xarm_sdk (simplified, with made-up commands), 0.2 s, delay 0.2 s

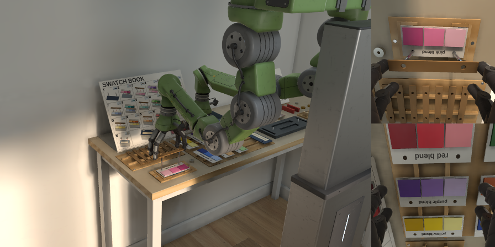R 573 -55 45, 0 0 -100, -100 -3 0, 125, tips 18 -71 147, 18 70 147, -18 70 147, -18 -71 147. L 452 199 71, 0 0 -100, -3 100 0, 117, tips 18 67 147, 18 -66 146, -18 -59 147, -18 61 147. Base. Camera -585 902 711, 73 -56 -39, -59 -81 4
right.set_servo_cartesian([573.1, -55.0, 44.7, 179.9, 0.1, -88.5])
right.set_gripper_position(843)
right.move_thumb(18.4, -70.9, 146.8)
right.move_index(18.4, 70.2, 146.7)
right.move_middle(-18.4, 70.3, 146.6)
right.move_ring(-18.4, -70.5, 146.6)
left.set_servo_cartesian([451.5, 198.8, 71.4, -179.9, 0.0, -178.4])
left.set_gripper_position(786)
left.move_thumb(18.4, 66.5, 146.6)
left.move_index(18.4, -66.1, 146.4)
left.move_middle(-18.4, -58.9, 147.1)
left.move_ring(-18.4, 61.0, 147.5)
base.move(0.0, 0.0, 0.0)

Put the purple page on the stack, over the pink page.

right.set_servo_cartesian([573.0, -55.0, 44.9, 179.9, 0.1, -88.5])
right.set_gripper_position(839)
right.move_thumb(18.4, -70.8, 146.8)
right.move_index(18.4, 69.5, 147.0)
right.move_middle(-18.4, 69.5, 147.0)
right.move_ring(-18.4, -70.4, 146.7)
left.set_servo_cartesian([448.6, 198.7, 70.4, -179.9, -0.1, -178.4])
left.set_gripper_position(690)
left.move_thumb(18.4, 64.0, 146.9)
left.move_index(18.4, -63.2, 147.4)
left.move_middle(-18.4, -61.0, 147.1)
left.move_ring(-18.4, 62.5, 147.5)
base.move(0.1, 0.0, 0.0)
